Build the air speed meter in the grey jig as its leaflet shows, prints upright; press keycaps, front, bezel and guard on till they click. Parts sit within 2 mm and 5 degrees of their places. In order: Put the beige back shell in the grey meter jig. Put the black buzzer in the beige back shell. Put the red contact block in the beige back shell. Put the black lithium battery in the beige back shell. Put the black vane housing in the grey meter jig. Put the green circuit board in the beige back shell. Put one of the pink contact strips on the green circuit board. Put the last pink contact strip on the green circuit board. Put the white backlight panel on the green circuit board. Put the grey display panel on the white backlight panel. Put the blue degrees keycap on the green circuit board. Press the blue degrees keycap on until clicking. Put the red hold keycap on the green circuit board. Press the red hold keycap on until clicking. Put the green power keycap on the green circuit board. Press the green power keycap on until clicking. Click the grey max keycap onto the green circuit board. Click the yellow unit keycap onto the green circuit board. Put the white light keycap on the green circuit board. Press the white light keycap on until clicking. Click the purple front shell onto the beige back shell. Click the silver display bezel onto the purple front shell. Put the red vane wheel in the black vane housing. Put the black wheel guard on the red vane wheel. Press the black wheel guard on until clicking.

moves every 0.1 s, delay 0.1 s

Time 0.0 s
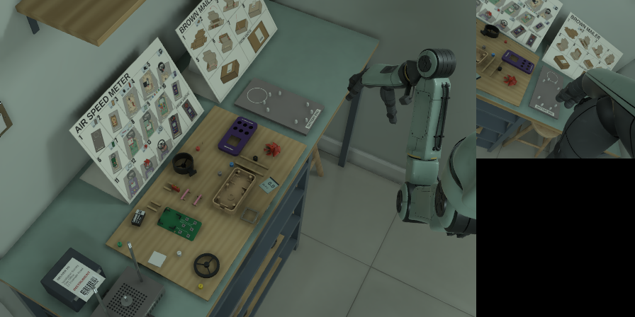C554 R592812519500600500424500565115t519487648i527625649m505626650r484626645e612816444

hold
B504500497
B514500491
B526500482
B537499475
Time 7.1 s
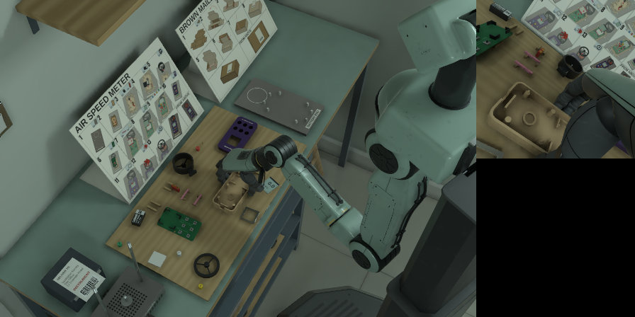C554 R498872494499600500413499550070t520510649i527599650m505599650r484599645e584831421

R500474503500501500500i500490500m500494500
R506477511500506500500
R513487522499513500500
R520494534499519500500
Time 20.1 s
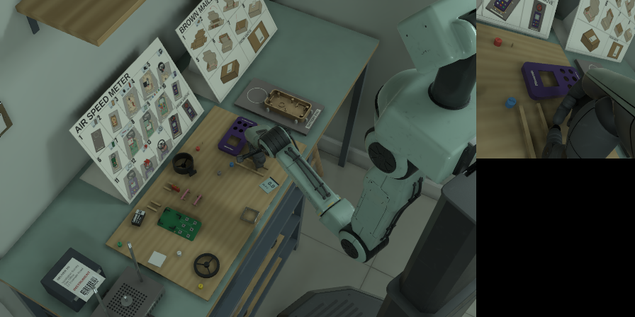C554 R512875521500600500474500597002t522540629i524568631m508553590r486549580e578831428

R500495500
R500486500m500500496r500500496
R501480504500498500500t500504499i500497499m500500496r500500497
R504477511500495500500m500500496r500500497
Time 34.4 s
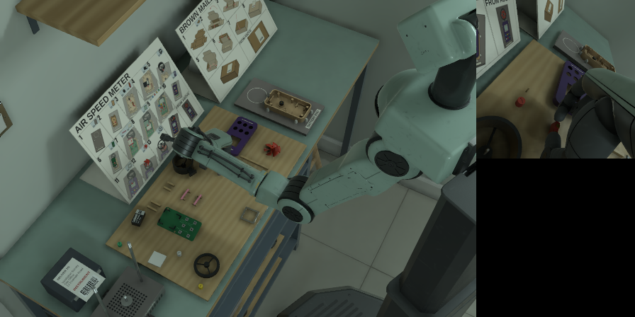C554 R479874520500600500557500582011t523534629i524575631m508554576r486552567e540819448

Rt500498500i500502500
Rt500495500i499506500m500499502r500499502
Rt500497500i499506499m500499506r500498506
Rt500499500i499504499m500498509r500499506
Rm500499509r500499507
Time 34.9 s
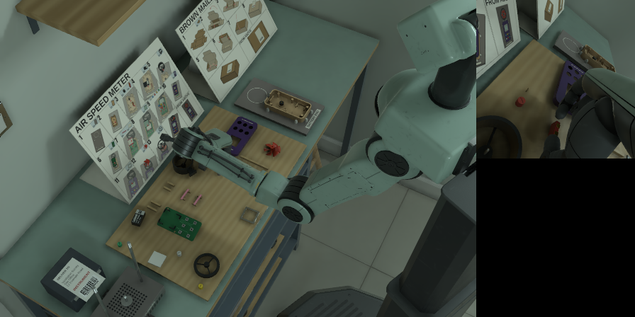C554 R479874520500600500557500582018t523530629i523581631m508553579r486551570e540819448

R500497500m500500507r500499506
R500493500r500498505
R500490500r500499503
R500487500
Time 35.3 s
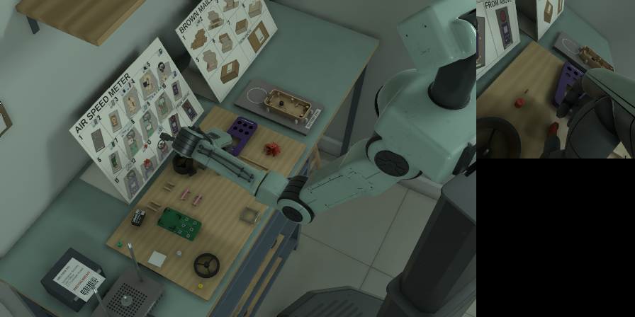C554 R479872520500600500557500582017t522531629i523582630m508552589r486549578e540819448

R500488500
hold
Rm500500501
hold
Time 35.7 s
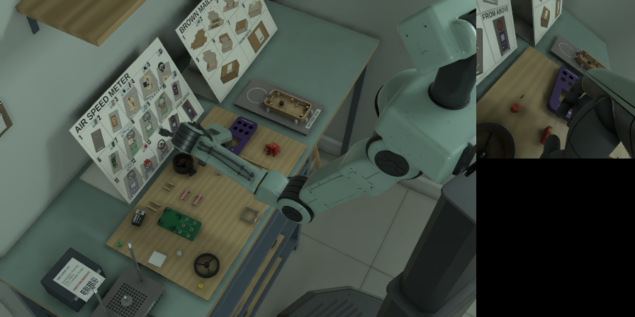C554 R479868520500600500557500582018t522531629i523582630m508552589r486549579e539819449

hold
R500499500500494500500t500498500i500502500
R500499500500487500500
R501500500500480500500t500499500i500501500
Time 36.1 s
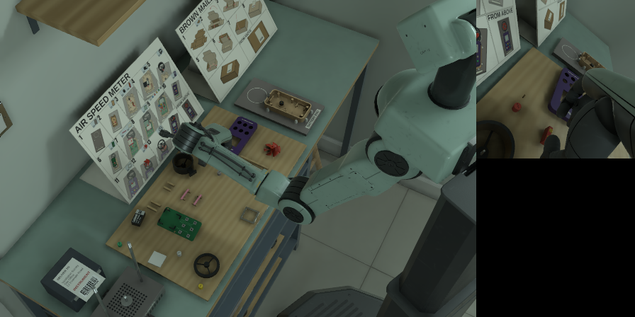C554 R479868520500600500551500586019t522530629i523583630m508552590r486549579e540820448

R500499500500473500500
R499498500500468501500
R499498500500466501500
R499499501501466501500
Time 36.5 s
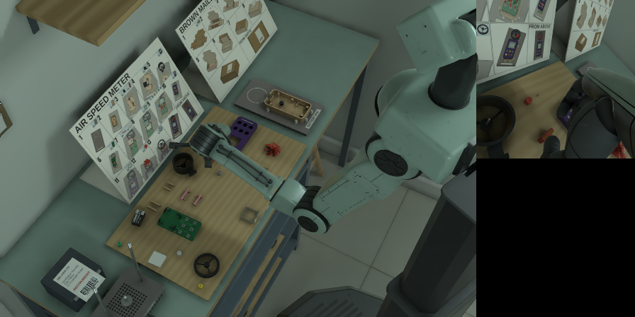C554 R479867520500600499511501599020t522529629i523584631m508552590r486549579e550824444

R498500501501466501500
R499500500500467501500
R500500500500468501500
R500500500500469501500
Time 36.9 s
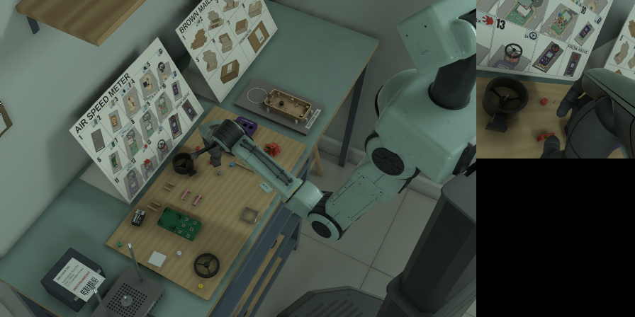C554 R478867520500600500460500592020t522529629i523584631m508552590r486549579e559827441

R500500500500470500500
R501501500500471500500
R500501501499471501500
R500500501499470501500
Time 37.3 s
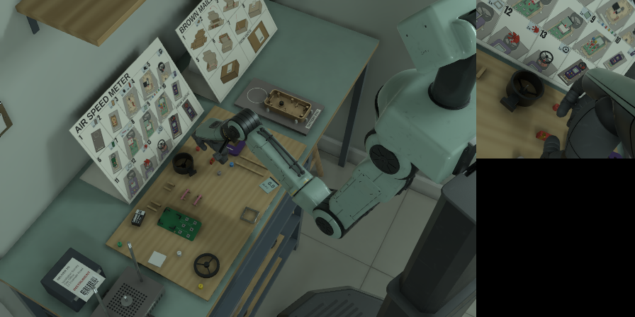C554 R478867520501600501427500568020t522529629i523584631m508552590r486549579e563828443

R500500500499469501500
R500500500499469500500
R501500500499467500500
R500500501499465500500
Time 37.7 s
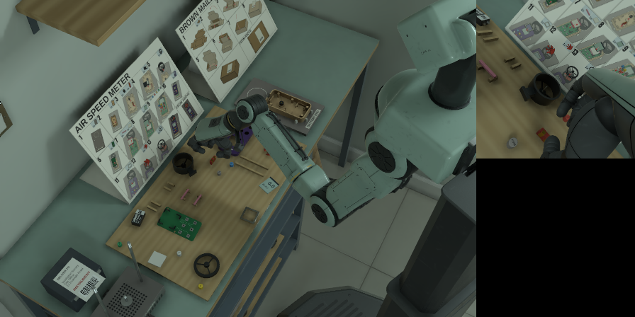C554 R478867520500600500402500521020t522529629i523584631m508552590r486549579e561826450

R499500501499465500500
R498500501499465500500
R498500501499464500500
R498499501499464499500
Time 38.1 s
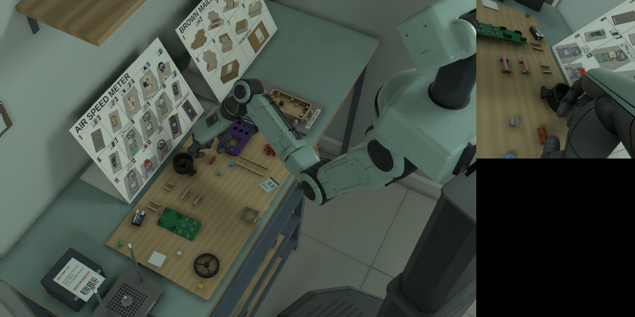C554 R478867520499600501406500466020t522529629i523584631m508552590r486549579e554820462

R499499500499467499500
R499499500499471499500
R500499500500478500500
R500499500500485500500
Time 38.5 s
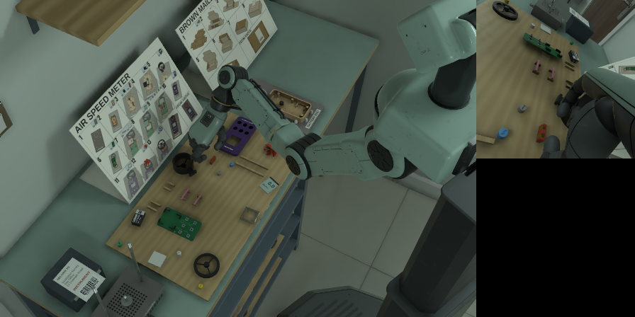C554 R477867520499600500432500427020t522529629i523584631m508552590r486549579e545810475

R500500499500492499500
R500500500500497499500
hold
hold
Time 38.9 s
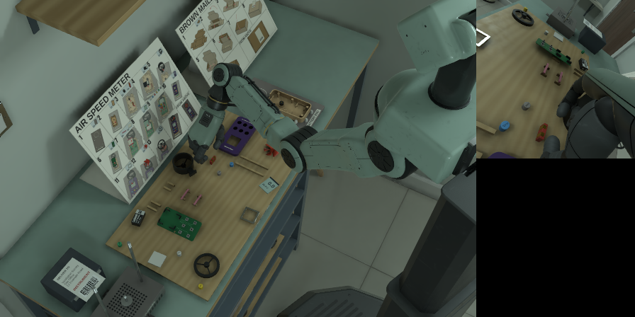C554 R477867520500600500441500420020t522529629i523584631m508552590r486549579e542806478

R500500499
R503502497500501500500
R506506495500502500500
R505511496
R502514499
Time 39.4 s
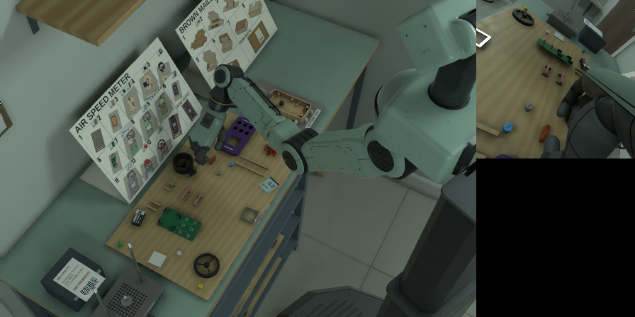C554 R478868519500600500439500421020t522529629i523584631m508552590r486549579e543808477

R500512500
R499507500
R499503500
hold
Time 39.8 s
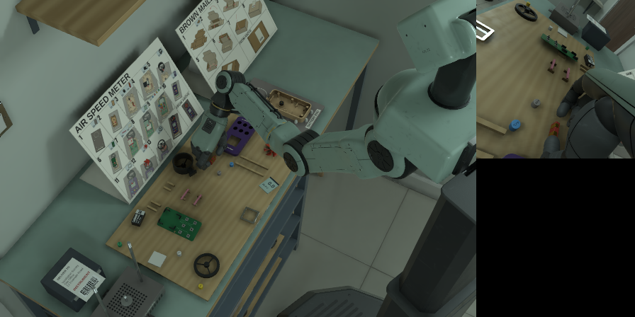C554 R479874519500600500439500421020t522529629i523584631m508552590r486549579e543808477

hold
Rt500502500i500498500
Rt500505500i501495500
hold
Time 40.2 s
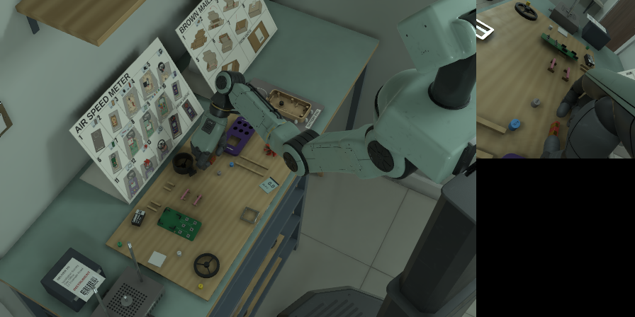C554 R479874519500600500439500421018t522530629i523582630m508552590r486549579e543808477

Ri501495500
Ri500495500
Rt500501500i500495500
Rt500502500i501495500
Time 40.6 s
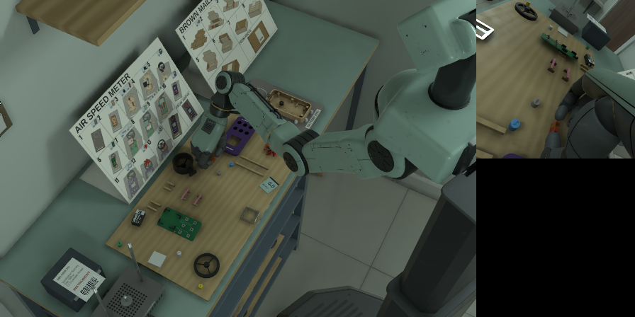C554 R479874519500600500439500421011t522534629i524576631m508552590r486549579e543808477

Ri500498500
Rt500501499i500498499m500500499
Rt500503498i500496498m500499496r500500497
R500498500t500504498
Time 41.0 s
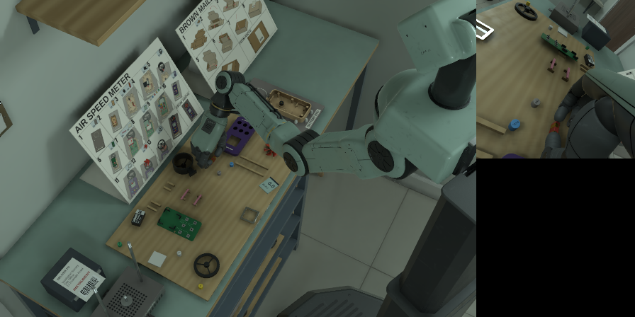C554 R479873519500600500439500421010t522535629i524574631m508552589r486549579e543808477

R500486500t500505498i501494498m500500496r500500496
R502474501500501500500m500500496r500500497
R510475507500506500500m500500496r500500497
R520483515500512500500i501494497m500500496r500500497
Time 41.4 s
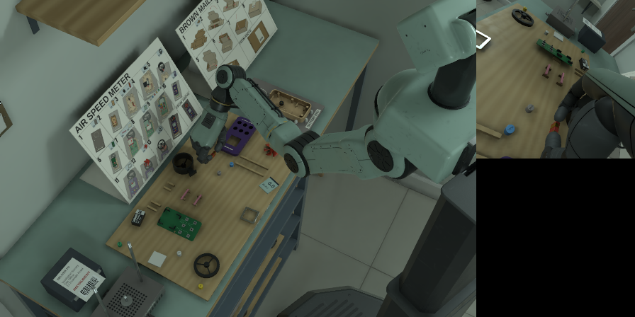C554 R479866519500600500438500422009t522535629i524574631m508552583r486549574e544809476

R533492525499519500500m500500496r500501497
R543497533499525500500
R547500536500528500500m500500497r500501497
R547500536500529500500
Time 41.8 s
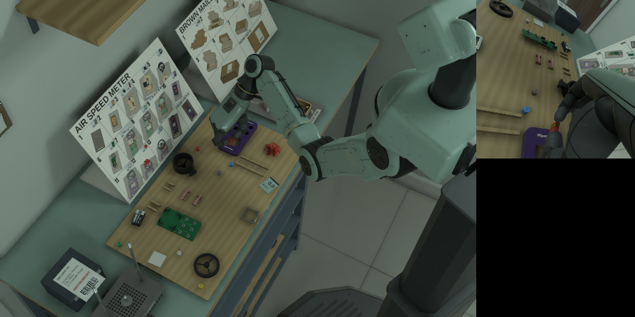C554 R495863532499600500416500446009t522535629i524574631m508552579r486550571e554813476

R546501535500528499500m500501498r500501497
R546501535500528499500
R546500536501528499500
R547500536501528499500m500501499r500501499
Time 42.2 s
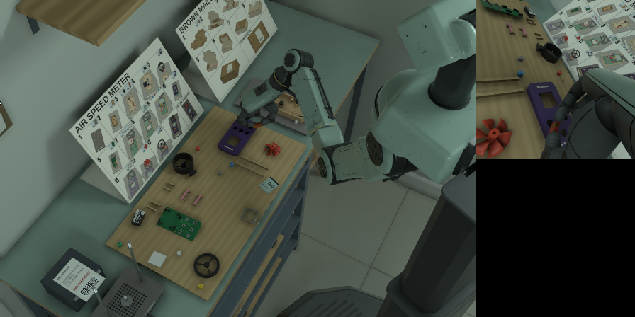C554 R516863547500600499401499487010t523535629i524574631m508553577r486551568e566817475

R547500535500529500500
R546500535501529500500
R545501535501527499500
R543501533501526499500
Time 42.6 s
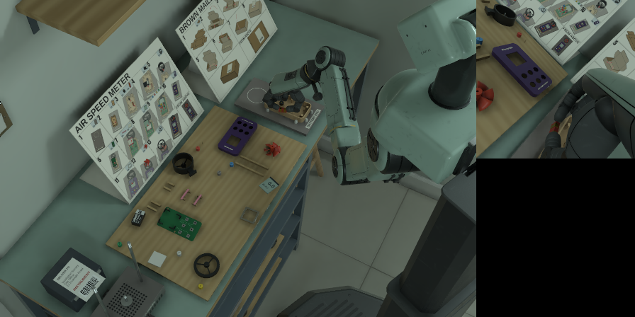C554 R534863561499600499403499526010t523535629i524574631m508554576r486552567e575818474

R534504527501521499500
R524508519501515499500
R512511510501508499500
R503512503
